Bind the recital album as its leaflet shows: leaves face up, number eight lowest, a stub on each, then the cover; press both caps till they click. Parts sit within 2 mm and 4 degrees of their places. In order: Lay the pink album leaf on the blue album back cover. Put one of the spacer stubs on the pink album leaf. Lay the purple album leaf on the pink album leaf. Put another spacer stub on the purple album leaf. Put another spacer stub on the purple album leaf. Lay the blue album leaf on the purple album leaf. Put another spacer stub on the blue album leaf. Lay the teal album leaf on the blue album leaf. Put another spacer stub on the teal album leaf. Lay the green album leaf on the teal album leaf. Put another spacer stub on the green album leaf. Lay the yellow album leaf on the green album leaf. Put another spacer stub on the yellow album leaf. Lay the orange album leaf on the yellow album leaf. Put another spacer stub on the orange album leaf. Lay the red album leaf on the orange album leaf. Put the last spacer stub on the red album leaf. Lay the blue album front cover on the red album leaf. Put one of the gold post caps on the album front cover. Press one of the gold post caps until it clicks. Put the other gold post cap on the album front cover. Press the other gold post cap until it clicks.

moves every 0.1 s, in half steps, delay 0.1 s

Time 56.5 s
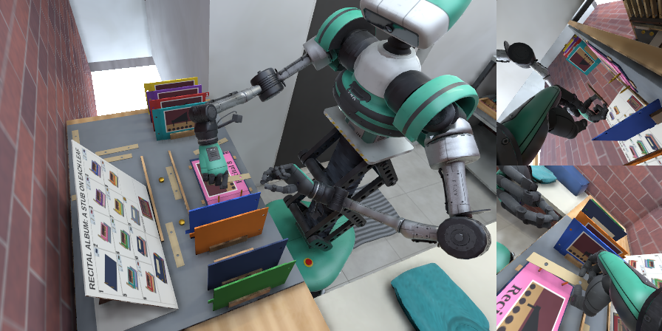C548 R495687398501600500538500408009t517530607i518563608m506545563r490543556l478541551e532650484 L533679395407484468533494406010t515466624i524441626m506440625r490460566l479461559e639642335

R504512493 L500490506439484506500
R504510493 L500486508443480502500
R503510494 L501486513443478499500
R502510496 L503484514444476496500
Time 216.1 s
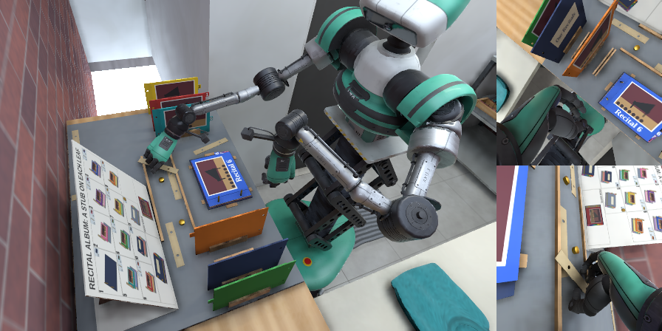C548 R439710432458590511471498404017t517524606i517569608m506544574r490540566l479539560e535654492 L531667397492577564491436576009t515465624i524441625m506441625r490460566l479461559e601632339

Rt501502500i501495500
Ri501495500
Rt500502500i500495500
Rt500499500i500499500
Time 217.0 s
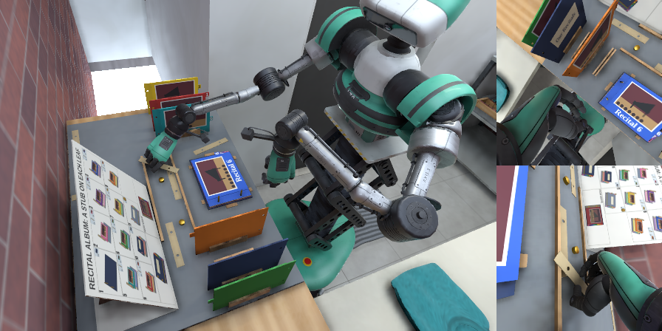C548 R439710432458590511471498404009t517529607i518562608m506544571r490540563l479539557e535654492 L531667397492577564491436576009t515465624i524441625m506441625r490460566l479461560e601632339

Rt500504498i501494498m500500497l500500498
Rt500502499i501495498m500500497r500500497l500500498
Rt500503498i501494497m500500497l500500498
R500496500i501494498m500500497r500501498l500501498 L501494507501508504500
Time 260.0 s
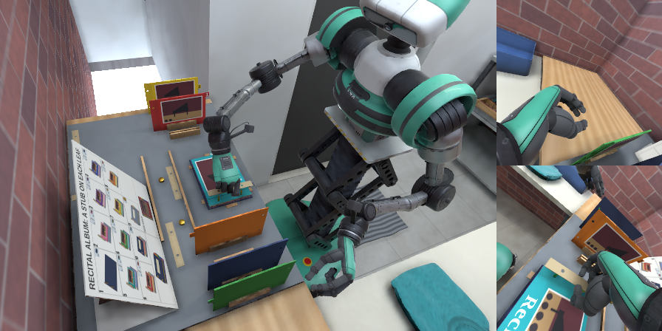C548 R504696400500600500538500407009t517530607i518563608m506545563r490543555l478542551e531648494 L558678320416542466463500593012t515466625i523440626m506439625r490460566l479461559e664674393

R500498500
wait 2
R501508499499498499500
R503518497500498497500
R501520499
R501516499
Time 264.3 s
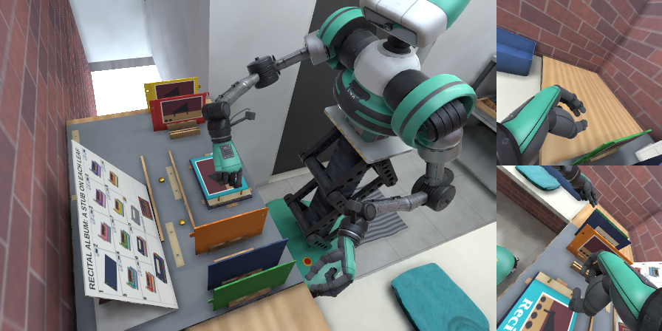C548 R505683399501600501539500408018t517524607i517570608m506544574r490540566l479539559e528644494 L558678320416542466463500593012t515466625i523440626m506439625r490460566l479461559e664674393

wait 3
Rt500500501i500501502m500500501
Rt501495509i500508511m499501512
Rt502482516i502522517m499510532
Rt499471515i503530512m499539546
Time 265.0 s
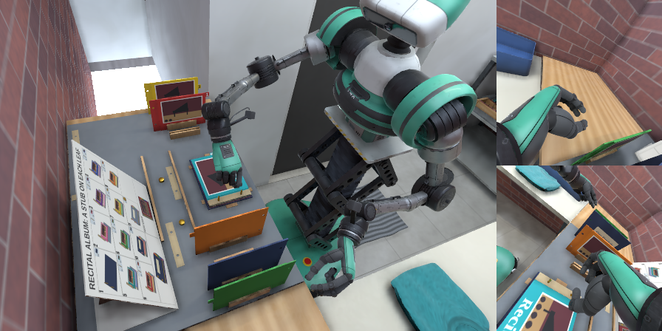C548 R505683399502600501539500408020t517523610i517573613m506543578r490540566l479539559e528643494 L558678320416542466463500593012t515466625i523440626m506439625r490460566l479461559e664674393

Rt498471506i505524503m501559535
Rt498483500i504509500m501549515
Rt498493499i504504499m501524501
Rt499497500m500508500
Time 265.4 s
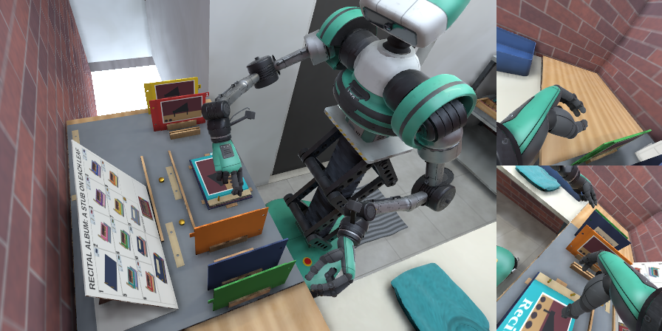C548 R505683399502600501539500408096t516490623i521604624m506598626r490540566l479539559e528643494 L558678320416542466463500593012t515466625i523440626m506439625r490460566l479461559e664674393

Ri501502500m500503500
hold
hold
hold
hold
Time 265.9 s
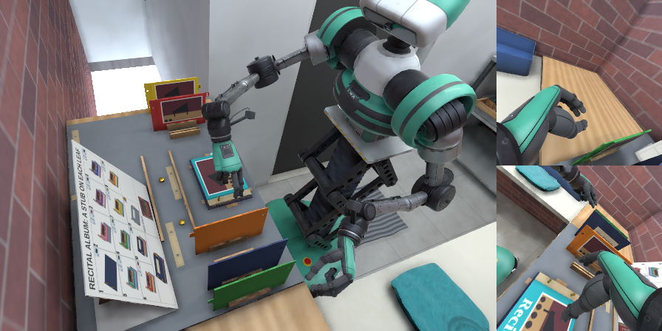C548 R505683399502600501539500408096t515488623i524606624m506606625r490540566l479539559e528643494 L558678320416542466463500593012t515466625i523440626m506439625r490460566l479461559e664674393

hold
R501498501499500501500t500503501i500498501m500499500
R507492510491496511500t500510501i500490501m500494500 L500496503t500504500i500496500m500496500
R515486522485490522500t500515501i500485501m500488500 L501496504
R523482536477482536500t499513500i500488500m500488500 L503496509
R529482544471478547500t499511500i500490500m500488500 L503496509
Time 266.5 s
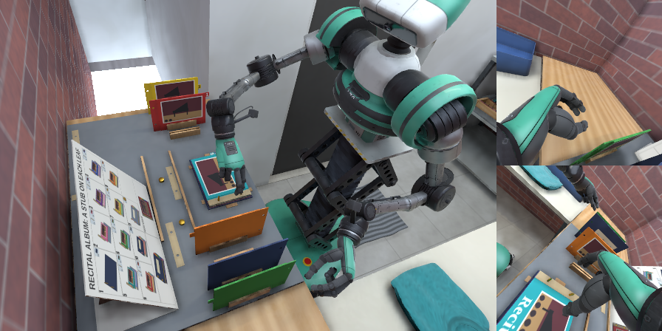C548 R506681401493600495543499410085t516498625i523595626m506600625r490540566l479539559e528645500 L558678320416543466463500593017t515469625i523437626m506436625r490460566l479461559e664674394

R530482546471478553500t500512500i500488500m500488500 L501498510
R532484545472478555500t500515500i500488500m500488500 L501498510
R530488543476478556500t500512500i500489500m500488500 L501498510501500499500
R529492542479480559500t500510500i500488500m500488500 L500498511
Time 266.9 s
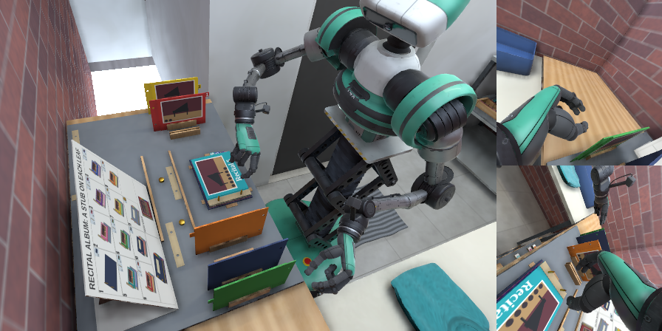C548 R511677410458586470557500418053t515514625i523580625m506584625r490540566l479539559e533649522 L558678322416542466463500593019t515470625i523436626m506436625r490460566l479461559e665674395

R529496539480484560500t500508500i500495500m500488500 L498498513e504498499
R527498537484486562500t500502500i500494500m500495500 L498496513e509494492
R525502532489490561500t500503500m500496500 L497496514e507494490
R522504529493496559500t500502499 L497498514e506496494
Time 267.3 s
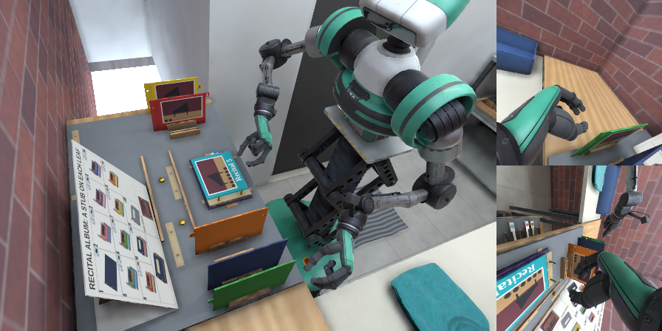C548 R516675418430554453564517425031t515524625i523570626m506570625r490540566l479539559e542649540 L558678325416543467463500593019t515470625i523436626m506436625r490460566l479461559e666674395

R518506527497500555500t501508498i500496499m500496499r500500498l500500499 L495498515e501500501
R515506524500502552500t500501500i500499500m500499500r499500500l500500501 L494496517e497502508
R512508521503506552500t500504499i500497499m500498499r500500499l500500499 L494496517500498500500e494504511
R511510520505508551500t500497501i500502500m500501500r500500501l500500501 L494496514
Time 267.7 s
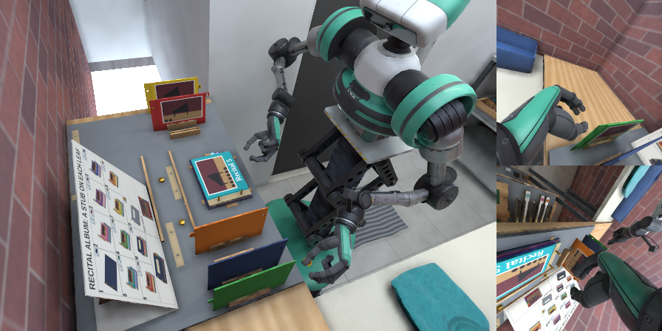C548 R519675424416520450553540425022t515529623i523566625m506567625r490540565l479539559e553653548 L557678329416543467463500593019t515470625i523436626m506436625r490460566l479461559e666673395

R508510520507512551500 L494496514
R508512520510514551500 L493498513
R505514520513518551500 L494498511
R501516521514520553500 L493498510499500501500
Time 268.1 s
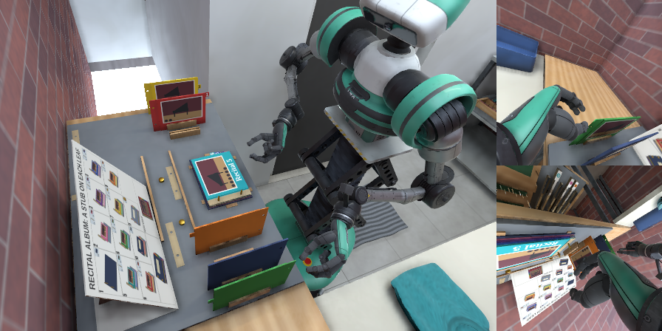C548 R521677429410489457528560425026t515526624i523567625m506567625r490540566l478539560e567661549 L555677332417543466462500593019t515470625i523436626m506436625r490460566l479461559e665674397

R494516522520524553500 L491498508e500500494
R490516524527528552500 L493498507e502498484
R481512524533530549500 L493498504500502500500
R471508528539530543500 L493498501
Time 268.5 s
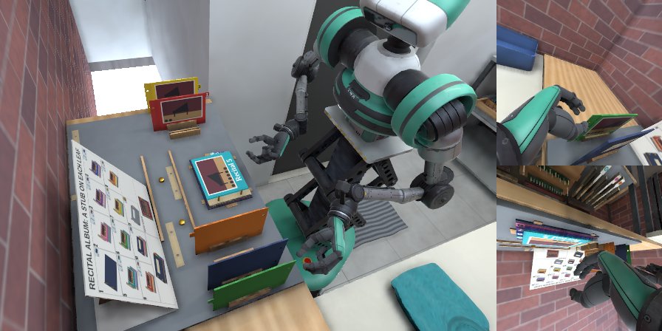C548 R520680434414460468489574434026t515526624i523567625m506568625r490540566l478539560e579668545 L554677334416543465462500592019t515470625i523436626m506436625r490460566l479461559e664674395

R457500533546530534500 L493498501
R450492534549528522500 L494500503
R454488527542520512500 L496500501
R466488519530512505500
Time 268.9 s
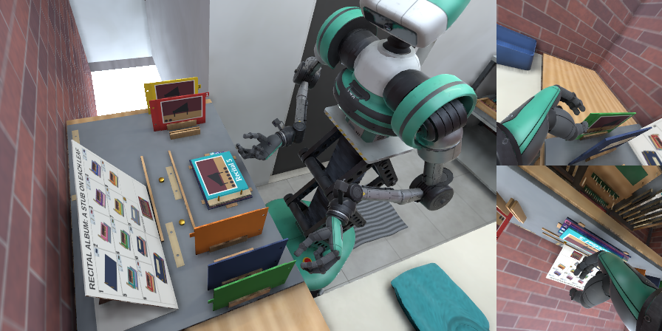C548 R512680441420448470457584467026t515526624i523567625m506568625r490540566l478539560e581671540 L552678334416542466463500593019t515470625i523436626m506436625r490460566l479461559e663675395

R481490509514506500500 L499498499
R496496504504502499500
hold
R500498500
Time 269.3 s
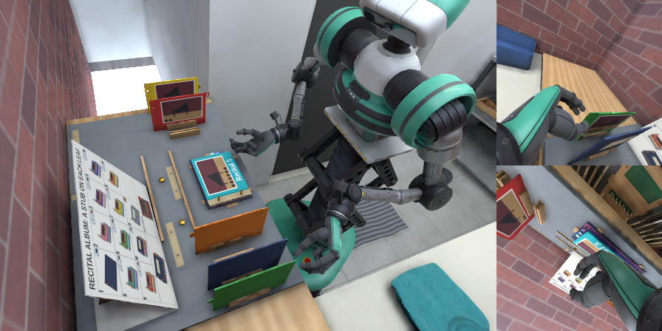C548 R508679443420450467454587481026t515526624i523567625m506568625r490540566l478539560e579671540 L552678334416543466463500593019t515470625i523436626m506436625r490460566l479461559e663675395

hold
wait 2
L486506494
L471514489
L465516486
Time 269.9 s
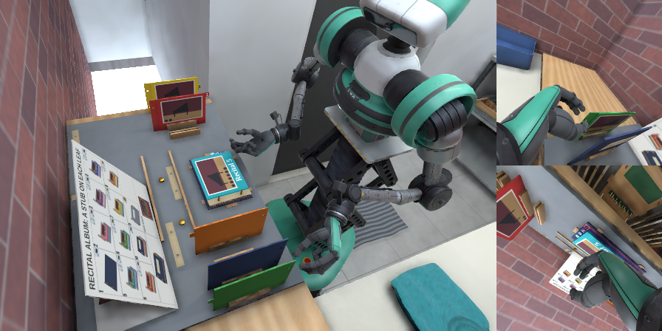C548 R508679443420450468454587481026t515526624i523567625m506568625r490540566l478539560e579671540 L551679334416543466463500593019t515470625i523436626m506436625r490460566l479461559e662676395

L466514488
L471512489e475508488
L476510490
L486504494
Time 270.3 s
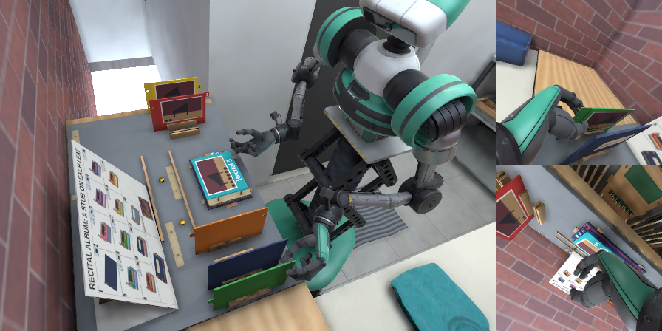C548 R508679443420450468454587481026t515526624i523567625m506568625r490540566l478539560e579671540 L544682331416542466463500593019t515470625i523436626m506436625r490460566l479461559e654678392

hold
hold
hold
Lt500493500i500506500m500505500
hold
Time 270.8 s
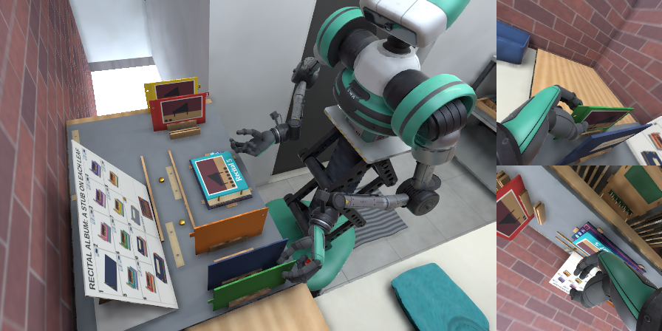C548 R508679443420450468454587481026t515526624i523567625m506568625r490540566l478539560e579671540 L542683330416542466463500593019t515470625i523436626m506436625r490460566l479461559e653678392

Lt500494500i500506500m500505500
Lt500495500i500507500m500505500
Lt500495500i500506500m500505500
Lt500495500i500506499m500505500
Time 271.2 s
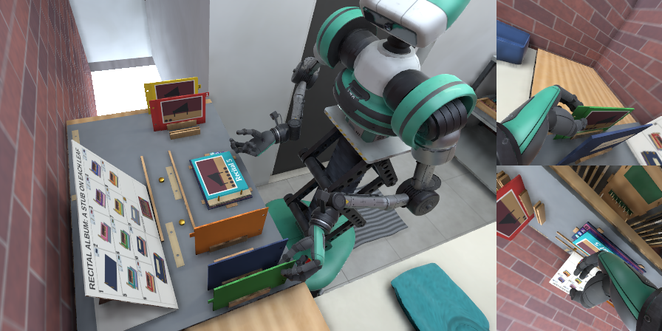C548 R508679443420450467454587481026t515526624i523567625m506568625r490540566l478539560e579671540 L542683330416543466463500593005t515463625i523443626m506442625r490460566l479461559e653678392

Lt500499499i500502499m500505500
Lt501492498i499505499m500502499
Lt502482493i498509496m499505496r500499498l500500498
Lt503473489i497514494m499509494r500500497
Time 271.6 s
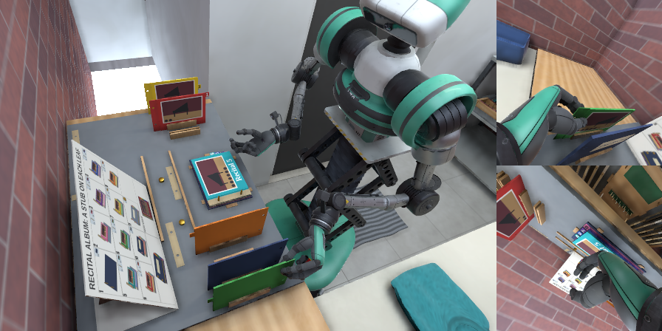C548 R508679443420450467454587481026t515526624i523567625m506568625r490540566l478539560e579671540 L542683330416543466463500593001t515462625i524446626m507446626r490460566l479461559e653678392

Lt503472488i496515494m499511494r500500497l501500497
Li496515494r500500497
Lt503474488r500500497l501499498
Lr500500497l500499498
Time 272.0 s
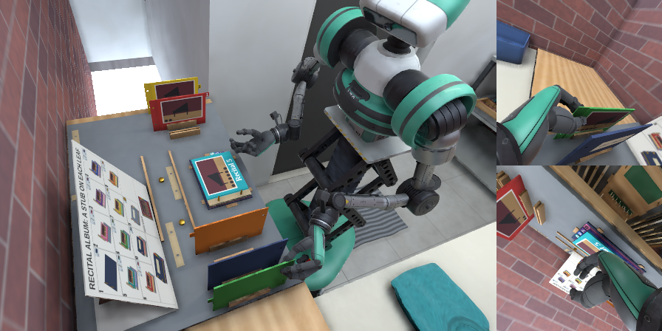C548 R508679443420450468454587481026t515526624i523567625m506568625r490540566l478539560e579671540 L542683330416542466463500593000t515460625i525447626m507446625r490460562l479461556e653678392

hold
Lr500499497l500500498
hold
Lm499510495l500499498
L500482500i493515493r499499498l500499498
L500456500
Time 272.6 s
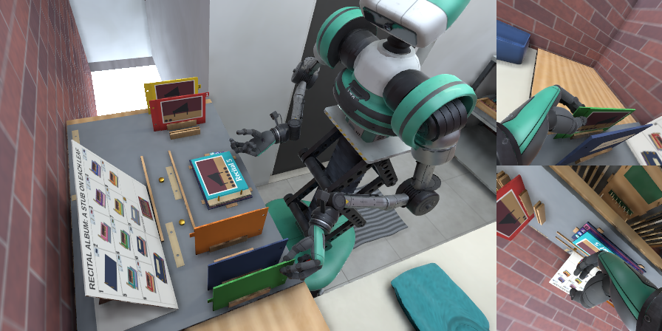C548 R508679443420450467454587481026t515526624i523567625m506568625r490540566l478539560e579671540 L542683330416543466463500593000t516460625i527447626m507446625r491459558l479459553e653678392

L500432500e492500486
L500416500r500498499e483500480
L499404499500502503500e475502477
L497394494e464502471
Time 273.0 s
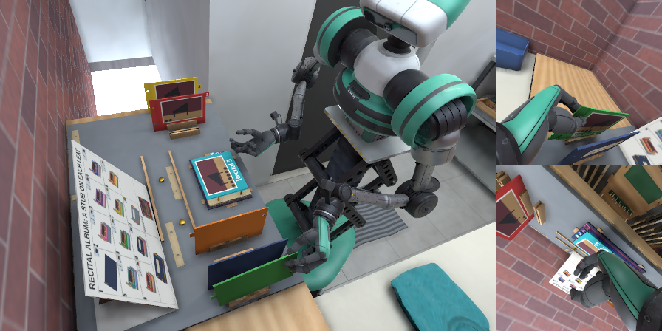C548 R508679443420450468454587481026t515526624i523567625m506568625r490540566l478539560e579671540 L542670330416543466463500593000t514460625i521447626m507446625r490458556l478459551e650679389

L490386487501506507500e454500461
L481380483503514514500e446496452
L471380478504520518500e443490446
L462382478508526523500e440482444
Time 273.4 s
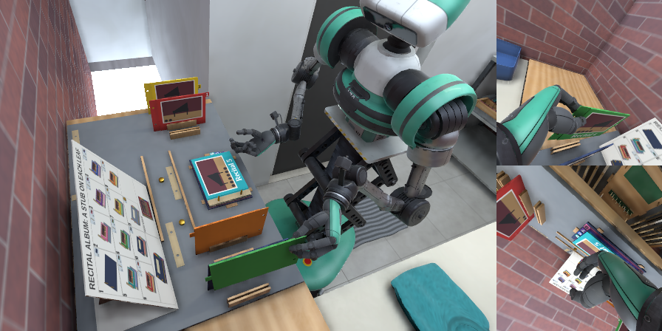C548 R508679443420450468454587481026t515526624i523567625m506568625r490540566l478539560e579671540 L539646328412538472468497595000t514460625i521447626m507446625r490457556l478459551e639679380

L451390486511536526500e440476446
L438402501516546526500e442474451
L427418525522554523500e441472459
L421442551527558516500e447474471
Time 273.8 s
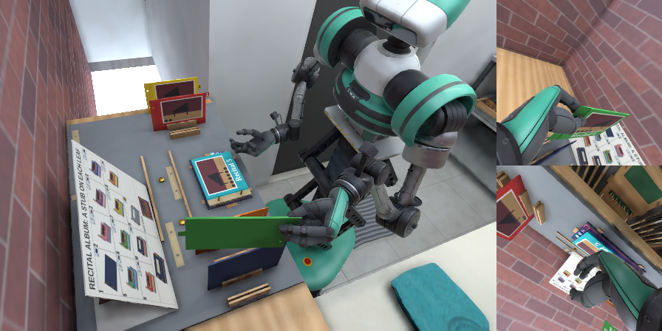C548 R508679443420450467454587481026t515526624i523567625m506568625r490540566l478539560e579671540 L528622326403523499495485599000t514460625i521447626m507446625r490457556l478459551e625673367

L423474573527558508500
L429500590527556499500
L436518600524552491500
L442532605522548485500
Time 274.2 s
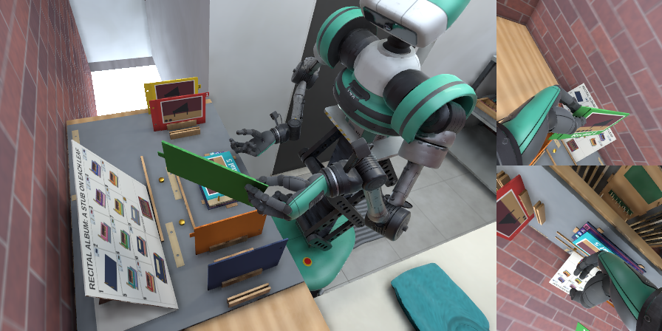C548 R508679443420450468454587481026t515526624i523567625m506568625r490540566l478539560e579671540 L512615342410512543537467587000t514460625i521447626m507446625r490457556l478459551e612668362

L448544605520546481500
L454550605519542476500
L457556605516540473500
L461562604515538472500
